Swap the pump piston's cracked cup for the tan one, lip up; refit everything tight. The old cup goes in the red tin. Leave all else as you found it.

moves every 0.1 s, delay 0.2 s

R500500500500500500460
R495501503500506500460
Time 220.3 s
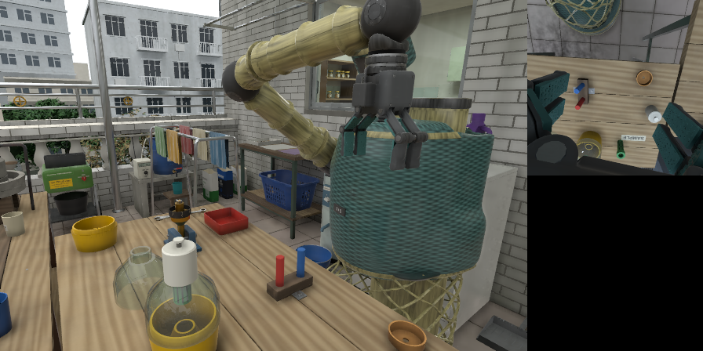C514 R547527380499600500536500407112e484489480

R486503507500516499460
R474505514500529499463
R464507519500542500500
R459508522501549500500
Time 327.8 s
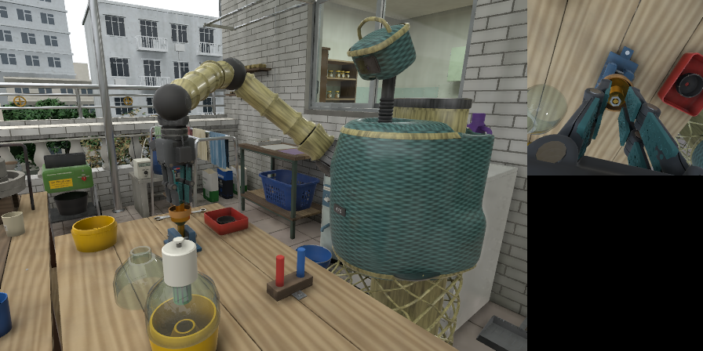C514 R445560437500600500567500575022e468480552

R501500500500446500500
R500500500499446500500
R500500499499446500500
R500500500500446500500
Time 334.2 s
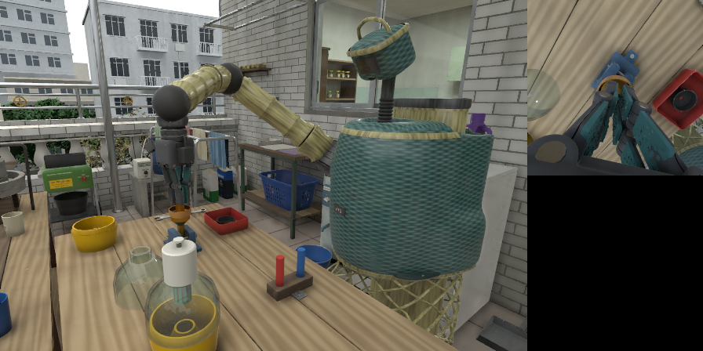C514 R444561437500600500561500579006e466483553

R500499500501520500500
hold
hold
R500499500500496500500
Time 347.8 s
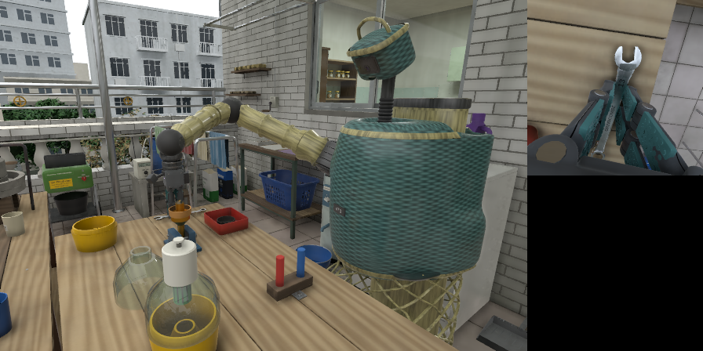C514 R425593492500600500457500590014e463515604

hold
R500499500
R500498500501500500514
hold
R501499499500500500500
hold
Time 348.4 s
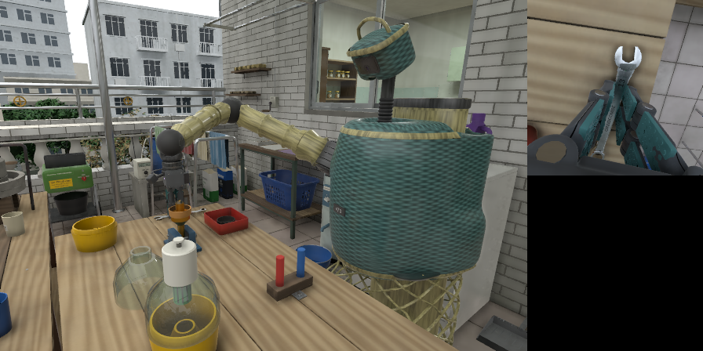C514 R425592492500600500457500590019e463515604

hold
hold
R500488499
R500474500
R500462500
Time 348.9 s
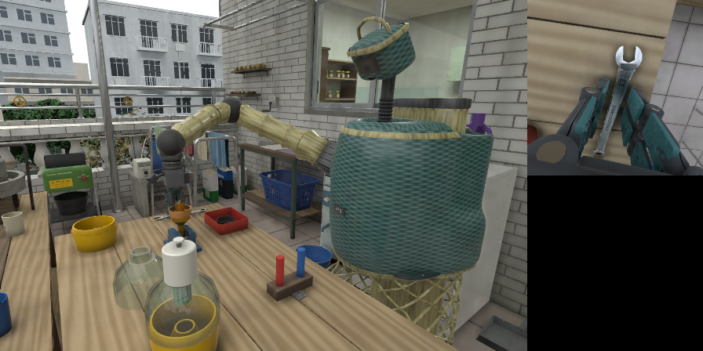C514 R426592492500600500457500590028e463514604

R501455499
R500452499
R500451499500500500540e507485499
R500452499500500500540e506486498
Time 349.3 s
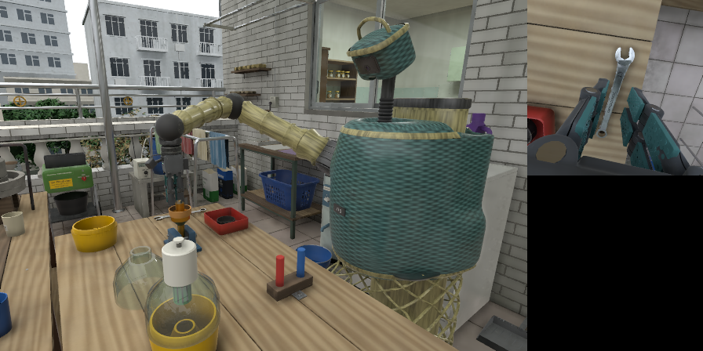C514 R426578492500600500457500590028e466509604

R500454500501500500540e506485496
R500461499501500500540
R500472499500500500540
R500486500500500500530
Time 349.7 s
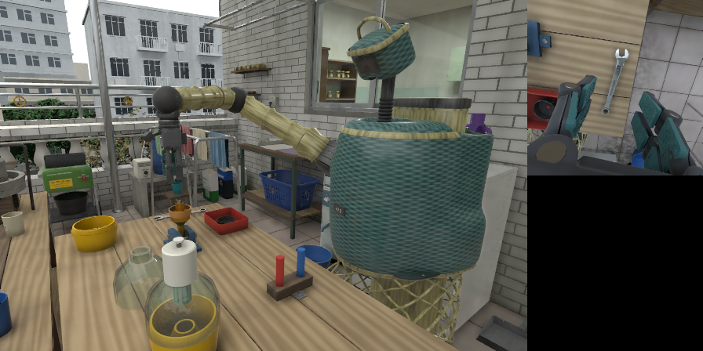C514 R425557492500600500457500590069e469502604

R500496500
hold
hold
hold
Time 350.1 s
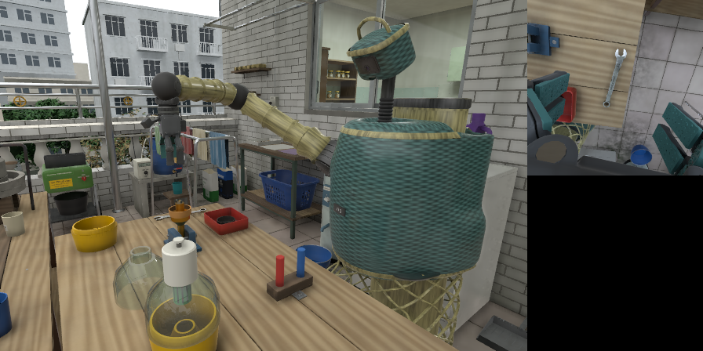C514 R425550492500600500457500590112e471500603

hold
hold
hold
hold
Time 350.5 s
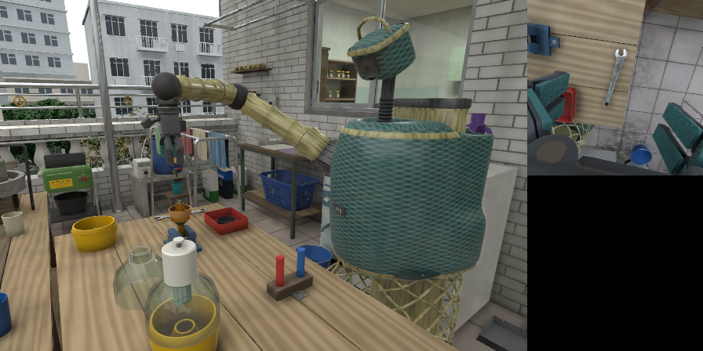C514 R425550492500600500457500590112e470499603

hold
hold
hold
hold
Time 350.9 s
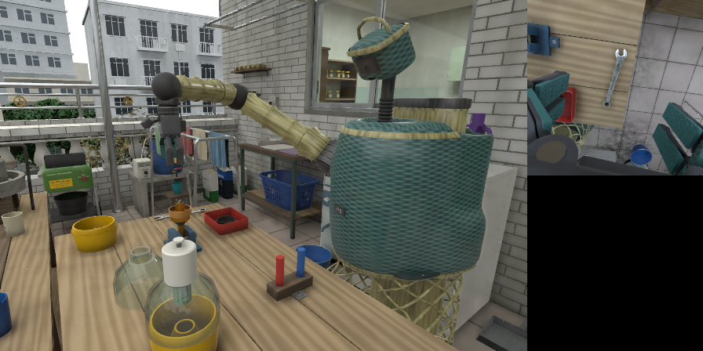C514 R425550492500600500457500590112e470499603

done
